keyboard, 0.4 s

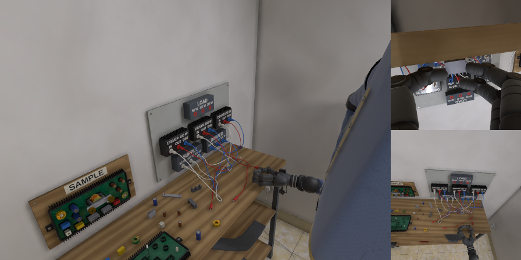R 270 709 1017, -86 5 51, -51 -16 -84, 24, tips 0 -26 159, 15 25 161, -15 17 158. Base. Camera 750, -2 40 92, 100 6 0

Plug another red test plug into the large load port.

> f7 x15
